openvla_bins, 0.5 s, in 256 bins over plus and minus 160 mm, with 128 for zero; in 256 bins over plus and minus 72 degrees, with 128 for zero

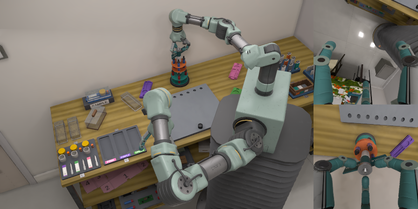R 132 -330 1911, 8 68 73, -99 -2 13, 45, tips 0 -31 132, 27 15 132, -27 15 132. L 23 149 1184, 8 68 73, 36 -70 61, 142, tips 0 82 147, 71 -41 147, -71 -41 147. Base. Camera 1429, -8 -68 -73

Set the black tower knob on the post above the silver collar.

125 103 101 128 128 128 81 128 128 128 128 128 128 128 128 128 128 128 128 128 128 128 255 128 128 128 128 128 128 128 128 128 128 128 128
